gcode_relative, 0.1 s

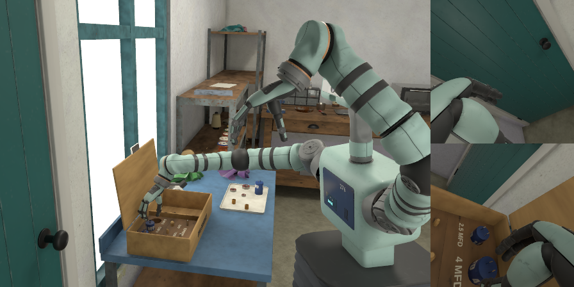R 662 -317 103, 0 0 -100, 87 50 0, 36, tips 13 15 105, 18 63 106, 3 63 105. L 466 290 568, 0 0 -100, -100 0 0, 81, tips 13 10 103, 18 -89 104, 3 -90 105. Base. Camera 683 955 758, -19 -94 -28, -98 19 3

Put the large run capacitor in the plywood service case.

T1 G91 G1 X-13.3 Y-6.5 Z10.3 A0.4 B0.0 C-1.4 S38.8
T1 M100 (index) 0.0 1.3 0.0
